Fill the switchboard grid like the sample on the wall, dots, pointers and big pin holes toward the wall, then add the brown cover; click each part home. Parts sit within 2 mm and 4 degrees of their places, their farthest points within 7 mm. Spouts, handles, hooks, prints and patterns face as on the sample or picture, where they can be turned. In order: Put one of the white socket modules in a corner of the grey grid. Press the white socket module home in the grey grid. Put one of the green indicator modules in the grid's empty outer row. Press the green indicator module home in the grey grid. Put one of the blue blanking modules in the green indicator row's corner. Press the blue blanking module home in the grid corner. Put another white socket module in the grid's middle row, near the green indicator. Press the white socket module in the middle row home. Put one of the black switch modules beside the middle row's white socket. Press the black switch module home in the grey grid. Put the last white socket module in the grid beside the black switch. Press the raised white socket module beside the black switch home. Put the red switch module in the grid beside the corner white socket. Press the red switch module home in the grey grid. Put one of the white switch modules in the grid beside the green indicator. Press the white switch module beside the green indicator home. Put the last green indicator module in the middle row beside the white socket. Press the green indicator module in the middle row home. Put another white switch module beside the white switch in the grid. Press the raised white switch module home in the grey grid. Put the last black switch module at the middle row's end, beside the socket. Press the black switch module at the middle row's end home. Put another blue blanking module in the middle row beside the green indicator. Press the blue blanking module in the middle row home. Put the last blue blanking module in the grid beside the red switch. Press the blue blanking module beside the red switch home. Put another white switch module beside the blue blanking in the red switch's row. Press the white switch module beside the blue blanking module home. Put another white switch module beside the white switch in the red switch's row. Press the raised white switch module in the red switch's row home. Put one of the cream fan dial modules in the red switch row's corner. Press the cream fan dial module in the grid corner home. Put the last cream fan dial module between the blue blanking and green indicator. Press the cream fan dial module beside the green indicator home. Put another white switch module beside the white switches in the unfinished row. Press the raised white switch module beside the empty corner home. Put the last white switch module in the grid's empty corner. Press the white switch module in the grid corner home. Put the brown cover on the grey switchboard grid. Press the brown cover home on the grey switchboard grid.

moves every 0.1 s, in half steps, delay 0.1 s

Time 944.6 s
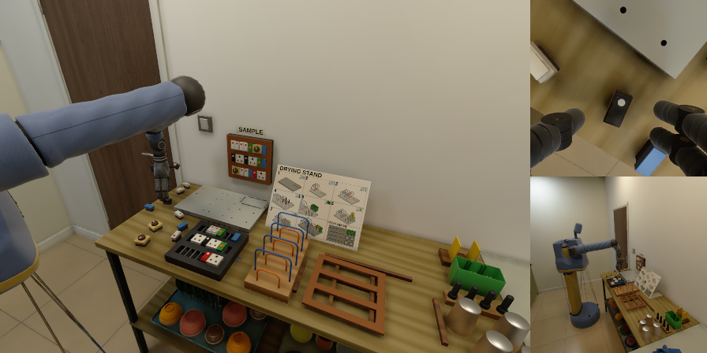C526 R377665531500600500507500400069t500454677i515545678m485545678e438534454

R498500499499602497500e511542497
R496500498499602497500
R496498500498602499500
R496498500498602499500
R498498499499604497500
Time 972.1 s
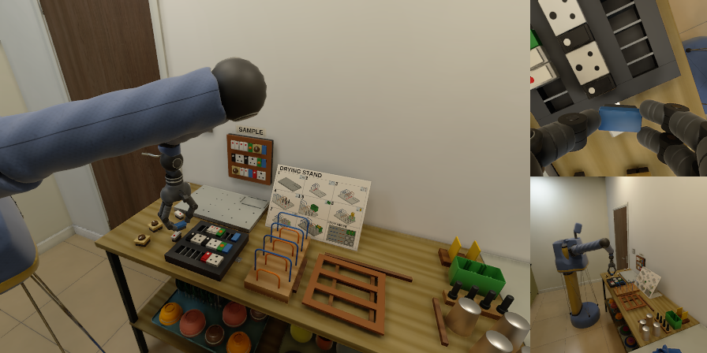C526 R422653453499600501427500432038t500470676i515531678m485531678e484517384

R572500425500462500500e526506383
R573502423500462500500e522512381
R571508426500462500500
R554524442500466500500e517548410
R535536462499472497500e516560443
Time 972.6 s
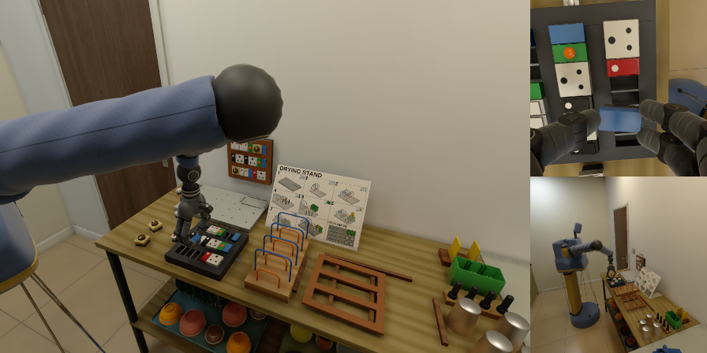C526 R442655433499600501454500411038t500470676i515531678m485531678e491518353

R515528483499484497500
R502510496
hold
hold
hold
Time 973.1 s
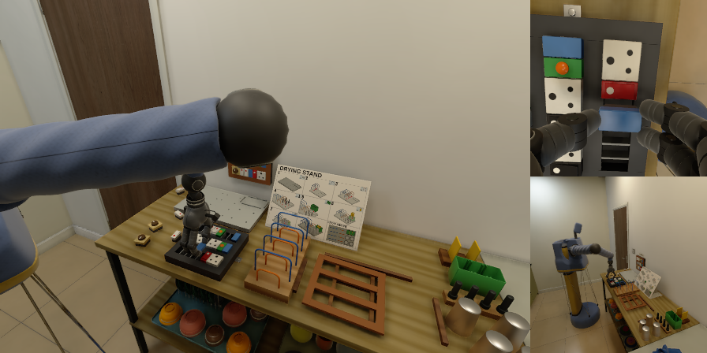C526 R445660430500600500463500407038t500470676i515531678m485531678e493526346

hold
R499500502
R497504505499500497500
R495512504
R495518502
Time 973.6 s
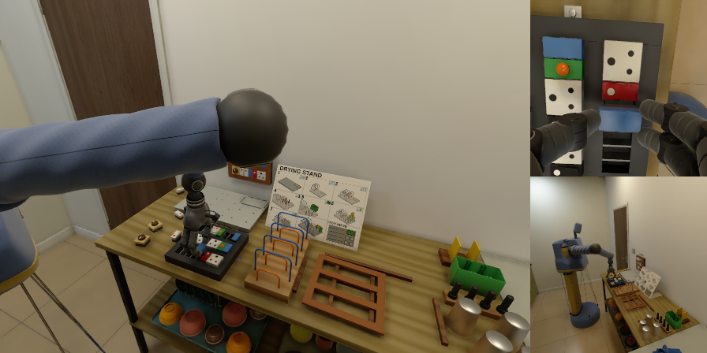C526 R445661430501600500463500407038t500470676i515531678m485531678e493526347

R496520498
R498518499e505532489
R498516499e505538489
R496516498e505538489
R497520501
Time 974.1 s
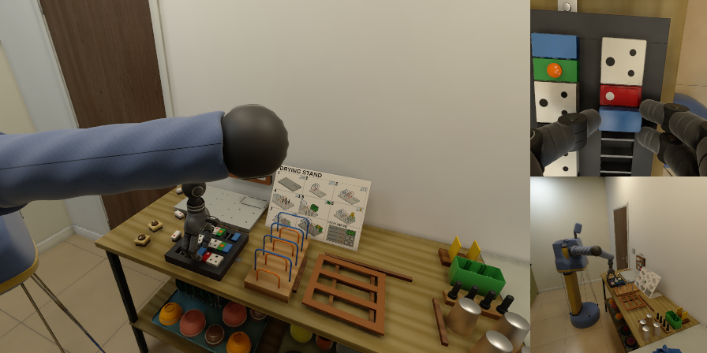C526 R445666430501600500463500407038t500470676i515531678m485531678e494532348

R496528500
R497520501
R497512501
R497512501
hold
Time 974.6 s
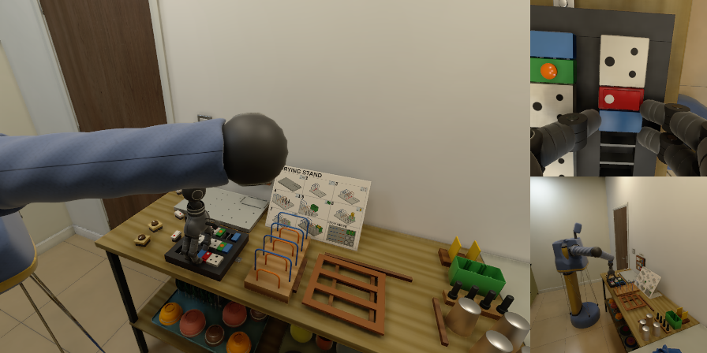C526 R445669430501600499462500407037t500471676i515531677m485531678e494536349

R497510501t500515496i500489498m500487497
R497504501t500505499i500496500m500496500
R497498501t500499500i500501500m500501500
R497496501t500498500i500502500m500502500
R496490500t500497500i500503500m500503500
R496470498497500501500t500496500i500503500m500503500
R494450490494500504500t500494500i500504500m500504500
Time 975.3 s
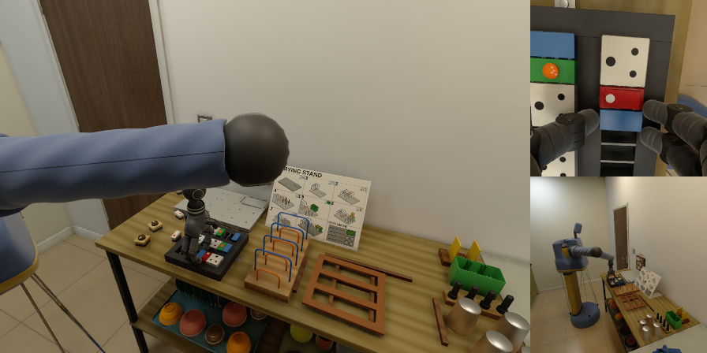C526 R445668430501600499462500407044t500468676i515534677m485534678e494536349

R482454460491500504500i500502501m500502500
R472474432488500505500e500488460
R478496446491498504500e501498471
R491506482t500499500
R498516504497500501500
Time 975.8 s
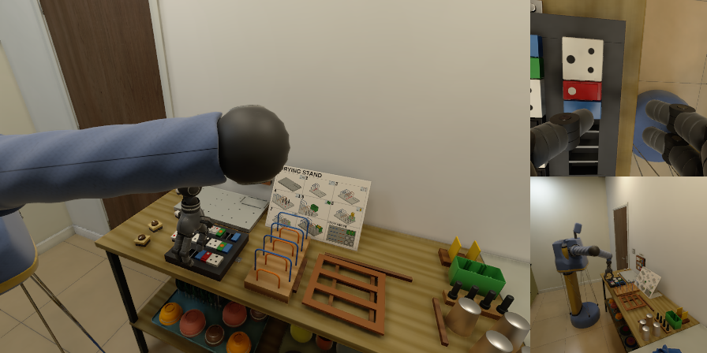C526 R441662420497600493463492407052t500462676i515537678m485537678e494532343

R498520508
R499528506
R499530506
R499524502
hold
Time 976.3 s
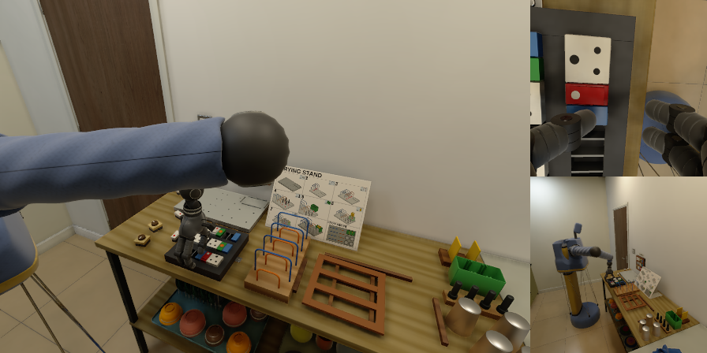C526 R442666422498600493463493407048t500466674i515537678m485537678e494534346

Rt500494503
Rt500493504
R497512496t500487504i500504500m500504500
R493482505t500480504i500508500m500508500e498486517
R486450520t500477504i500508500m500508500e495466527
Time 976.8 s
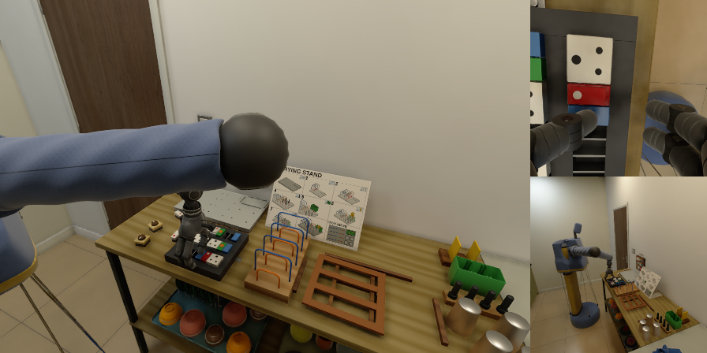C526 R442666422498600494463494407049t500466675i515538678m485538678e494535344

R466438550497498501500t500486501e492460555
R442450569500496500500t500501499e490470580
R429472583503496499500t500506499e487484601
R429490587504498497500t500506499e484496606
R429502587505498498500e479502606
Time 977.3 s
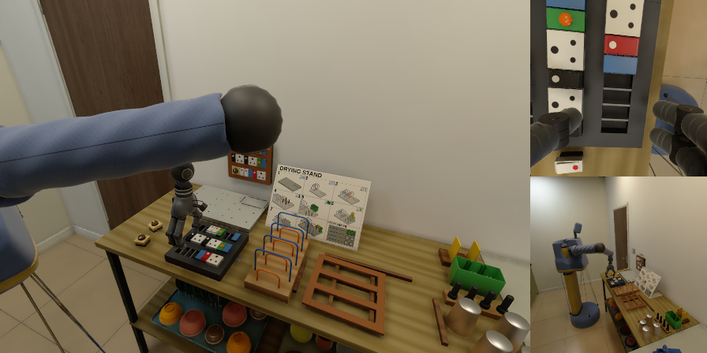C526 R430655438498600494465494407071t500451677i515545678m485545678e492527362

R430506585505498498500e476504604
R430512584505496498500e476512600
R432522580505496498500e473524596
R449538560504498500500e480534570
R467548535504498500500e490540542
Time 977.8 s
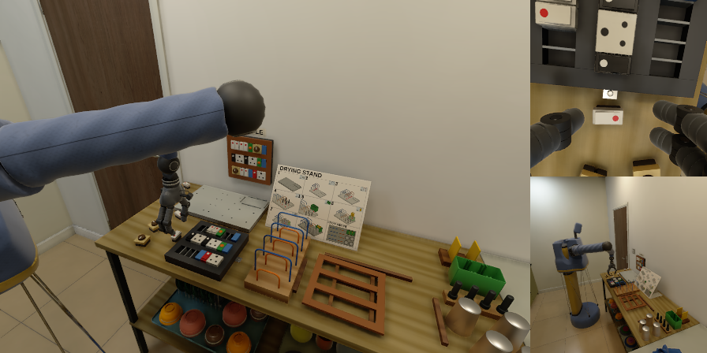C526 R413660460500600498467498406069t500453677i515545678m485545678e484528392

R486534513
hold
hold
hold
R496514500t500504500i500496500m500496500
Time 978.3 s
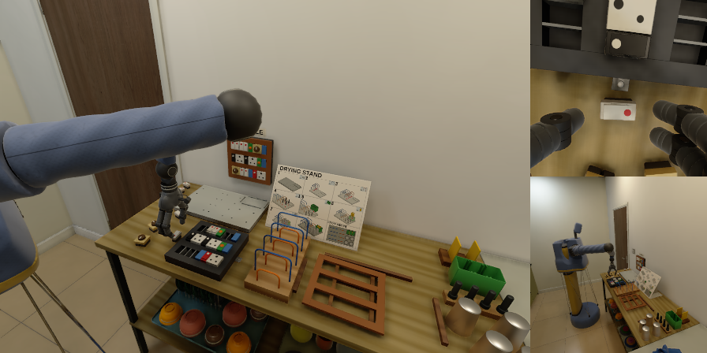C526 R411666463500600500468499405069t500453677i515545678m485545678e482533398

R495530502501498498500t500505500i500495500m500495500
R496536500t500505500i500495500m500495500
R496528500t500505500i500495500m500495500
R496516498t500505500i500495500m500495500
R496508498t500506500i500495500m500495500
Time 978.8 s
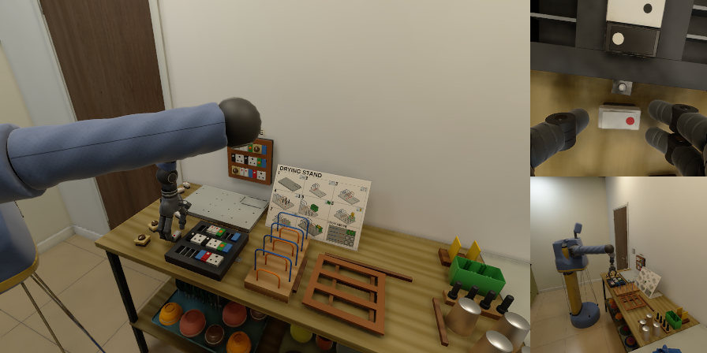C526 R411673463500600500469500405058t500459677i515539678m485539678e482538400

Rt500506500i500495500m500495500
Rt500506500i500494500m500495500
Rt500506500i500494500m500495500
Rt500506500i500494500m500495500
Rt500506500i500494500m500495500
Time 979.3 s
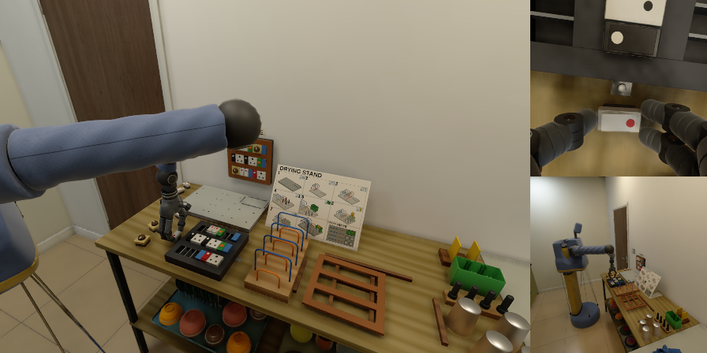C526 R411673463500600500469500405042t500467677i515532678m485532678e482539400

Rt500504499i500497499m500497499
R498492499t500512496i500491497m500491497
R502464496500504500500t500519493i500486495m500486495
R508432488500510500500t500522492i500484495m500484495e512454463
R523424472500522500500i500483495m500484495e520448438
R540438453500532500500m500484496e523462420
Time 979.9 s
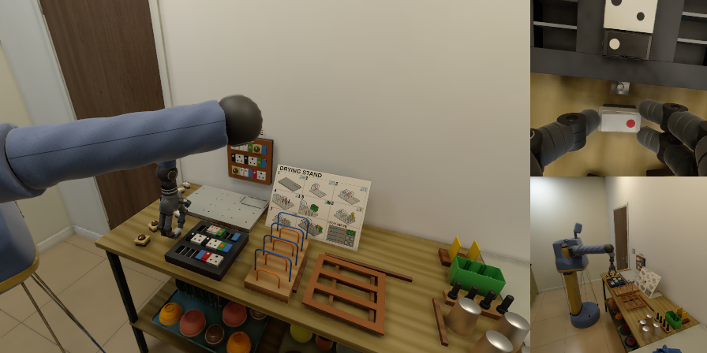C526 R412667462500600500466500406038t500470676i515530678m485530678e483535397

R552458441500538500500
R560472436498538499500
R560480434498538499500
R558484435498538499500e521498396
R560490436498538499500e521502394
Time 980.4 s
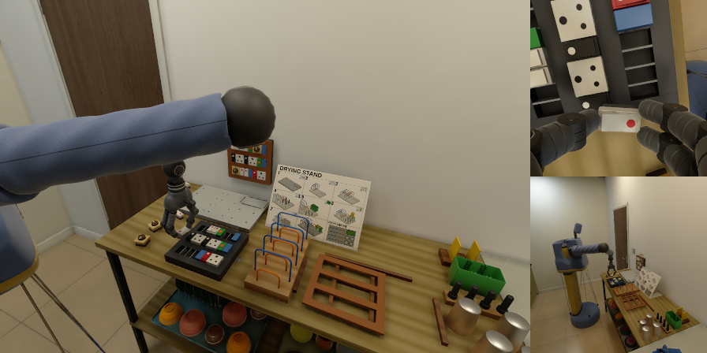C526 R425656447500600501438501422038t500470676i515530678m485530678e490529373

R557498437498538499500e517510396
R545516447498536499500e512522419
R530534464498536499500e508530448
R515526483498558499500e505524473
R503510495498582499500e502516487
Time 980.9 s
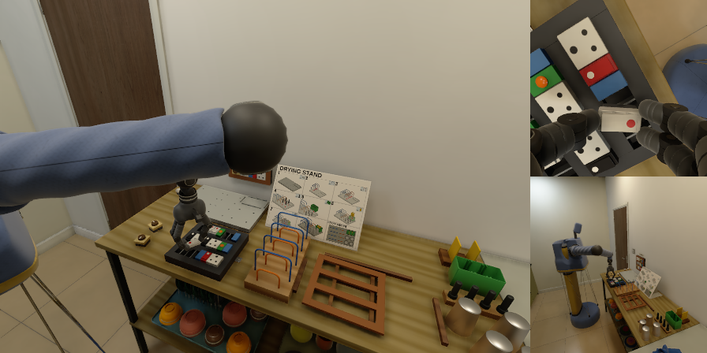C526 R439659433500600500415500447038t500470676i515530678m485530678e493532351

R497498501499596497500e502510492
R496496500499598497500
R497496501498598499500
R498498499498598499500e502510492
R498498499498598499500
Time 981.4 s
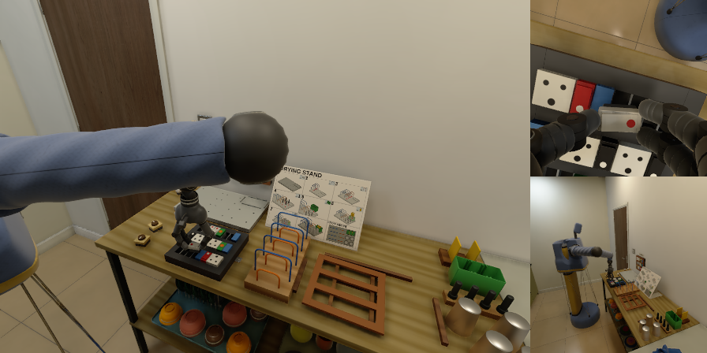C526 R440660432500600500403500525038t500470676i515530678m485530678e494535349

R497496501498598499500e502506492
R496496500498600499500
R496498500498600499500e502508492
R496498500498598499500
R497496501499598497500
